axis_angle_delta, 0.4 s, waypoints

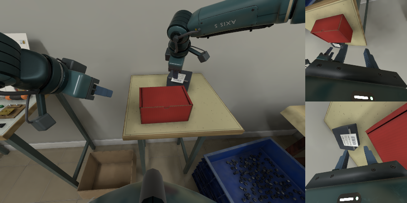R 592 -105 157, 50 -14 -85, -80 29 -52, 46. L 396 152 194, 65 -27 -71, 40 92 1, 50. Base. Head 0 41. Camera 113 0 400, 75 0 -66, 0 -100 0

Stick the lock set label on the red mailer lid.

right position: 5.0 -2.0 -6.5; rotation: -0.53 -0.65 -0.54 4.7
left position: 0.0 0.0 0.0
base: 0.0 0.0 0.0
